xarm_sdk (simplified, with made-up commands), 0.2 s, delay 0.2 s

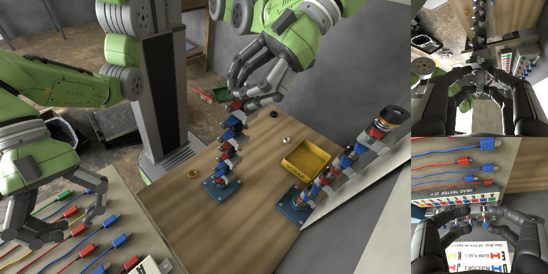R 413 -469 949, 67 -9 -74, 13 99 1, 27, tips 19 -22 130, 18 21 130, -18 21 131, -18 -21 131. L 444 -143 1080, -24 -62 -74, 94 -35 0, 23, tips 18 20 146, 18 -19 146, -18 -5 141, -18 6 141. Base. Camera 607 -392 1285, -46 48 -75, 68 73 5
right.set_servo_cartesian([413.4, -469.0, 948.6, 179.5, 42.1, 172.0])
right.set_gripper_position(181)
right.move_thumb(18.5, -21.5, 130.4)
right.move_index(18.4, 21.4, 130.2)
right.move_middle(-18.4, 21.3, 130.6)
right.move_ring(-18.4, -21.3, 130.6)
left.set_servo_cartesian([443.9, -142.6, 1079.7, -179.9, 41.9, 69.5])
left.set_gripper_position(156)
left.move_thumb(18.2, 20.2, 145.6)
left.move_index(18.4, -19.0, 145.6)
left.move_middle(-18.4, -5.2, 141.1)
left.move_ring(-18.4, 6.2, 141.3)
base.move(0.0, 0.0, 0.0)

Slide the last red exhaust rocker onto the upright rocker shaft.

right.set_servo_cartesian([410.4, -431.8, 920.9, 180.0, 35.6, 175.2])
right.set_gripper_position(183)
right.move_thumb(18.5, -22.3, 130.6)
right.move_index(18.4, 20.7, 130.5)
right.move_middle(-18.4, 22.0, 130.3)
right.move_ring(-18.4, -22.0, 130.3)
left.set_servo_cartesian([443.5, -141.6, 1081.7, -179.8, 41.9, 69.6])
left.set_gripper_position(177)
left.move_thumb(18.2, 21.6, 145.6)
left.move_index(18.4, -20.0, 145.7)
left.move_middle(-18.4, -6.3, 141.1)
left.move_ring(-18.4, 8.5, 141.5)
base.move(0.2, -0.1, 0.0)
